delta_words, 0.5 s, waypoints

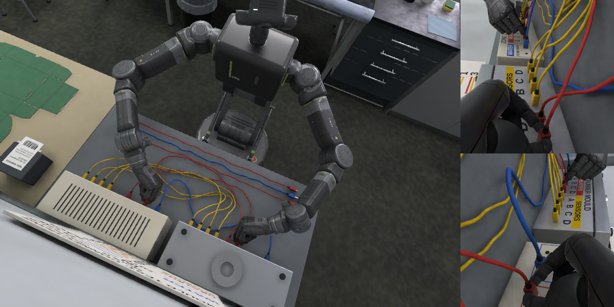R -194 894 213, -25 71 -66, 92 -3 -39, 2, tips 16 34 124, 16 58 126, 7 44 66, -10 42 59, -21 41 53. L 135 893 78, -42 70 -58, 89 18 -42, 1, tips 16 -35 124, 16 -59 126, 6 -44 66, -10 -42 59, -21 -40 54. Base. Camera 951, 11 90 41, 99 -12 0

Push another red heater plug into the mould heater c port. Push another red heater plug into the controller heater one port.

R left 2 up 1 near 3 tipaway 0 close 2t501511497i501489497m500501498r500500499l500500499 L left 1 up 1 near 4 tipaway 0 close 1t499490497i502511496m500500499r500499498l500499498 B500500500
